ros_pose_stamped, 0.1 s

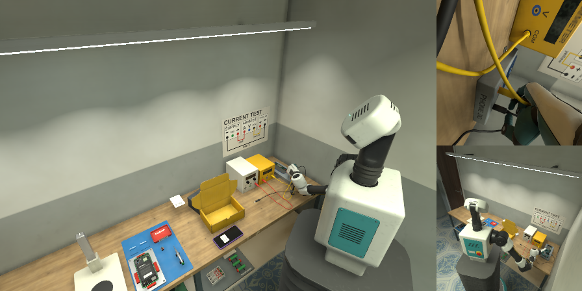R 293 -709 65, -25 -91 -33, 96 -28 4, 1, tips 17 35 105, 19 58 106, 7 43 69, -10 41 61, -21 40 56. Base. Camera 57 614 999, 49 -72 -50, -84 -54 -4
pose: {position: {x: 0.2934, y: -0.7089, z: 0.0648}, orientation: {x: 0.660, y: 0.480, z: -0.453, w: 0.358}}
gripper: {position: 0.0011}
thumb: {thumb_x: 0.0174, thumb_y: 0.0347, thumb_z: 0.1054}
index: {index_x: 0.0185, index_y: 0.0584, index_z: 0.1065}
middle: {middle_x: 0.0066, middle_y: 0.0432, middle_z: 0.0694}
ring: {ring_x: -0.0102, ring_y: 0.0408, ring_z: 0.0606}
little: {little_x: -0.0213, little_y: 0.0398, little_z: 0.0559}
base: {forward: 0.0000, left: 0.0000, turn_left: 0.000}

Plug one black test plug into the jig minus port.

pose: {position: {x: 0.2970, y: -0.6965, z: 0.0758}, orientation: {x: 0.659, y: 0.479, z: -0.454, w: 0.360}}
gripper: {position: 0.0143}
thumb: {thumb_x: 0.0170, thumb_y: 0.0268, thumb_z: 0.1075}
index: {index_x: 0.0170, index_y: 0.0673, index_z: 0.1080}
middle: {middle_x: 0.0066, middle_y: 0.0431, middle_z: 0.0724}
ring: {ring_x: -0.0102, ring_y: 0.0408, ring_z: 0.0630}
little: {little_x: -0.0217, little_y: 0.0399, little_z: 0.0574}
base: {forward: 0.0000, left: 0.0001, turn_left: 0.000}
